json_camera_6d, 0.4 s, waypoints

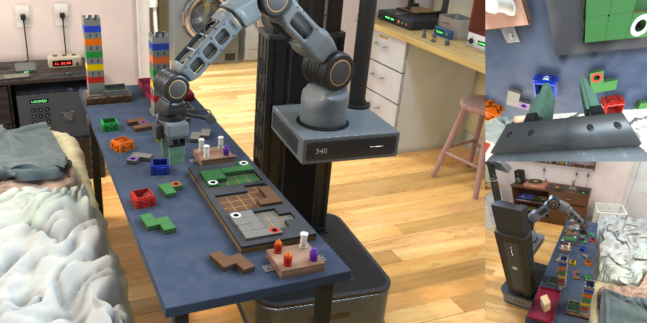R -180 -16 1552, -3 91 41, 44 38 -81, 44. Base. Camera 707, 3 -91 -42
{"arm": {"position": [-0.180, -0.016, 1.552], "rotation": [0.899, -0.160, 0.407, 0.437, 0.384, -0.814], "gripper": 0.044}, "base": [0.000, 0.000, 0.000]}

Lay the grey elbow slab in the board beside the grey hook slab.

{"arm": {"position": [-0.278, -0.037, 1.606], "rotation": [0.416, -0.368, 0.831, 0.908, 0.205, -0.364], "gripper": 0.044}, "base": [0.000, 0.000, 0.000]}
